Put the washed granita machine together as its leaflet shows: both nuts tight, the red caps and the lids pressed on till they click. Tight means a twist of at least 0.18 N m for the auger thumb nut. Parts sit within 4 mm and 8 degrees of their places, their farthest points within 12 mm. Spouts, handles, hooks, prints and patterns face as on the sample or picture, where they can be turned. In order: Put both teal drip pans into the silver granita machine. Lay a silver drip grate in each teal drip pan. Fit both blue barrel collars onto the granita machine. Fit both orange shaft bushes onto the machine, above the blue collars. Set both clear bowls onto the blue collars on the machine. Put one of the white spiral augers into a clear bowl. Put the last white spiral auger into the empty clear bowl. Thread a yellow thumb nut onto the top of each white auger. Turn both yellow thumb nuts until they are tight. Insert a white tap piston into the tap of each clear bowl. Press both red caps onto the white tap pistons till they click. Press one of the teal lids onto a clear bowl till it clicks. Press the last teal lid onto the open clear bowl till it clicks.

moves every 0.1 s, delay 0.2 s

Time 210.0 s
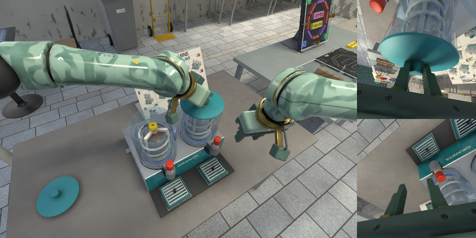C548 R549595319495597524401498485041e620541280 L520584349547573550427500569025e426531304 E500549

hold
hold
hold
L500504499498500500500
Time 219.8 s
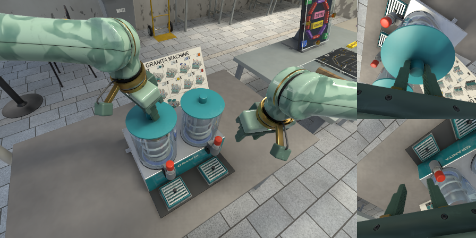C548 R549595319495597525401499485041e620541280 L482580327517597518428500570025e405516295 E500549

L501507497
L501509498
L500507499
L500506499
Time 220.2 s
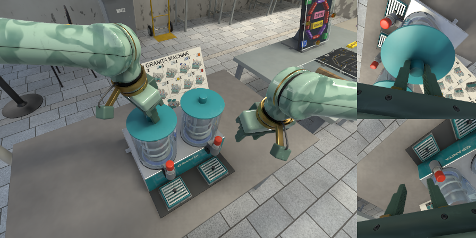C548 R549595319495597525401499485041e620541280 L482582327517597518428500570025e405518296 E500549

L500506499
L500505499
L500503499499501500500
hold
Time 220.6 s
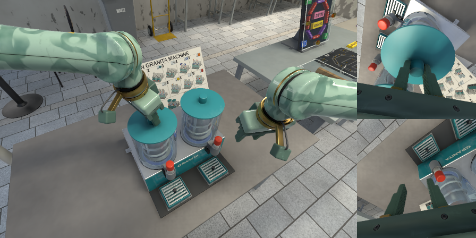C548 R549595319495597525401499485041e620541280 L482585327517597518428500570025e405519296 E500549

hold
L500506499
L500509499499499501500
L500513499
L500516499
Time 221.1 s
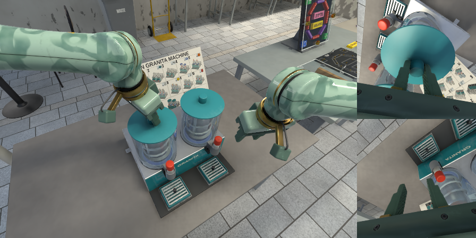C548 R549595319495597525401499485041e620541280 L482585327517597518429500570025e406520297 E500549

L500517499
L500519499
hold
hold
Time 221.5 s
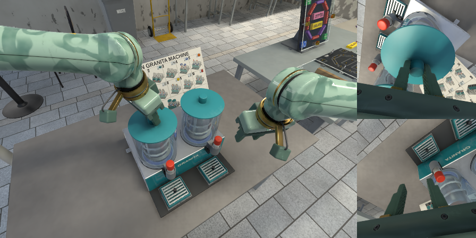C548 R549595319495597525401499485041e620541281 L482585328517597518428500570025e406520297 E500549

L500512499499500501500
L500506499
L500500499
L500496499500500500500
L500495498
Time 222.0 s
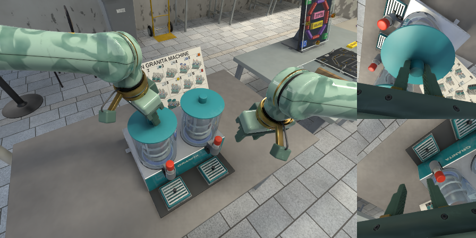C548 R549595319495597524401499485041e620541280 L482585327517597518428500570025e405519296 E500549

hold
L500497499
hold
L500497500
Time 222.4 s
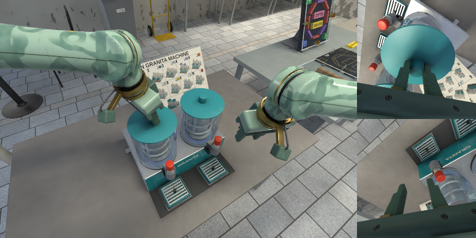C548 R549595319495597525401499485041e620541280 L482584327517597518428500570025e405519296 E500549

L500490499
L500484499
L500488499
hold
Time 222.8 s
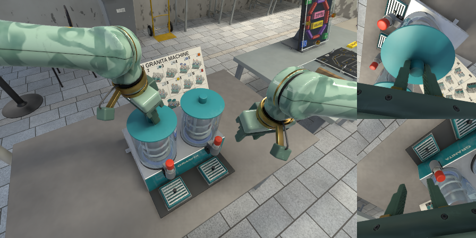C548 R549595319495597524401499485041e620541279 L482582327517597517428500570025e405518295 E500549

hold
L500500500
L500501500
L500505499499500500500
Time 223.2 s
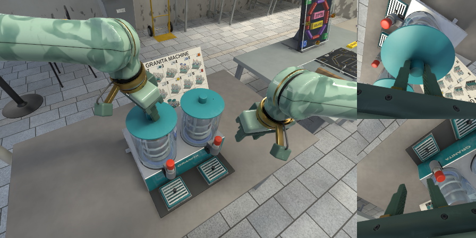C548 R549595319495597525401499485041e620541280 L482580327517597518428500570025e405516295 E500549

L499510499499500501500
L499510500
L500508500
L500507499
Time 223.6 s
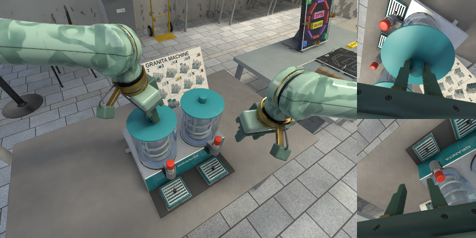C548 R549595319495597525401499485041e620541280 L482583327516597517428500570025e406518296 E500549

L500507498
L499508499
hold
L499507499
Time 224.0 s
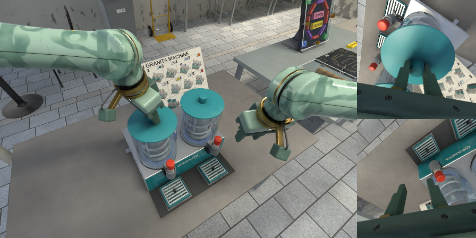C548 R549595319495597525401499485041e620541280 L482584327517597518428500570025e406519296 E500549

hold
L499508499
L499509499
L499512499
L499512500
L500513499498500501500
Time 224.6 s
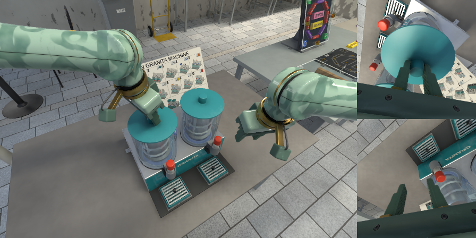C548 R549595319495597525401499485041e620541280 L482585327517597517428500570025e406520296 E500549

L499515499
L499516499
L499517499
hold
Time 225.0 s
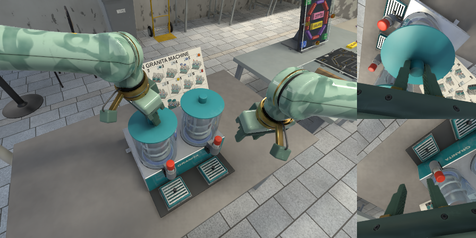C548 R549595319495597525401499485041e620541280 L482585328517597518428500570025e406520297 E500549

hold
L499511499
L499506499499500501500
L499501499499500500500
L499497499
L500496499
L500496499
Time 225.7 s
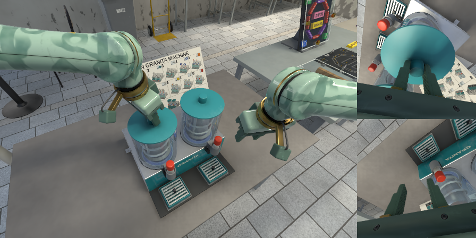C548 R549595319495597524401499485041e620541280 L482585327517597517428500570025e405519296 E500549

hold
hold
L500504499
L500510499499500500516
